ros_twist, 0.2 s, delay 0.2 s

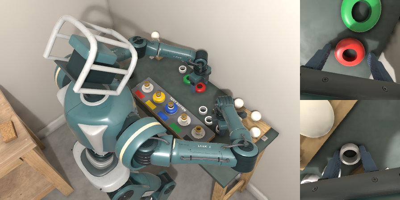R 446 -232 15, 0 0 -100, -57 -82 0, 40. L 558 12 16, 0 0 -100, 100 0 0, 80. Base. Camera -130 -609 1195, 30 50 -81, 76 -64 -11

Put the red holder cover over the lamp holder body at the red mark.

right_twist: {linear: {x: 0.000, y: 0.000, z: 0.000}, angular: {x: 0.00, y: 0.00, z: 0.00}}
right_gripper: {position: 0.030}
left_twist: {linear: {x: 0.000, y: -0.001, z: -0.002}, angular: {x: 0.00, y: 0.00, z: 0.00}}
left_gripper: {position: 0.057}
cmd_vel: {linear: {x: 0.000, y: 0.000}, angular: {z: 0.00}}
